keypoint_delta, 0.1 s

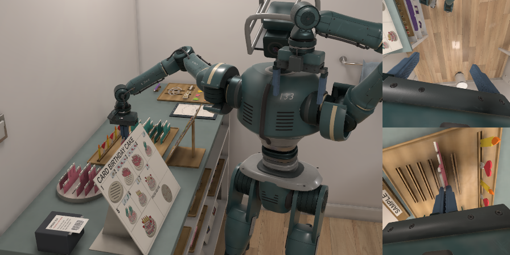R -292 915 1889, 0 100 0, -97 0 23, 2. L 277 461 1207, 0 100 0, 85 0 -52, 110. Base. Camera 1001, 0 42 91, 100 1 0

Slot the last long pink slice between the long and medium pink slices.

R500469500496500501504500499 L500500500
